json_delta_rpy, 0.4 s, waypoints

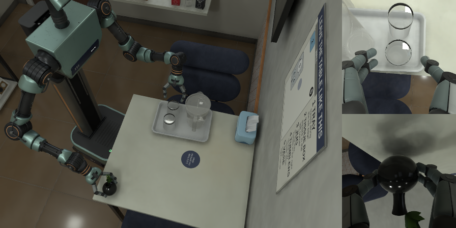R 491 -447 51, 74 -2 -67, 2 100 -1, 65, tips 0 -43 145, 12 38 146, -12 39 146. L 550 163 139, 13 -49 -86, -96 -27 1, 84, tips 0 51 145, 12 -50 147, -12 -50 147. Base. Camera 1014 -689 1580, -25 44 -86, 88 47 -1

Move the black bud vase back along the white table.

{"right": {"position": {"x": 0.0, "y": -0.3, "z": 11.7}, "grip": 0.40, "thumb": {"thumb_x": 0.0, "thumb_y": 36.9, "thumb_z": -10.0}, "index": {"index_x": 0.0, "index_y": -29.7, "index_z": -7.0}, "middle": {"middle_x": 0.0, "middle_y": -31.7, "middle_z": -7.1}}, "left": {"position": {"x": 0.2, "y": 0.0, "z": -0.2}, "thumb": {"thumb_x": 0.0, "thumb_y": 0.2, "thumb_z": 0.0}, "index": {"index_x": 0.0, "index_y": 0.4, "index_z": 0.0}, "middle": {"middle_x": 0.0, "middle_y": 0.4, "middle_z": 0.0}}}
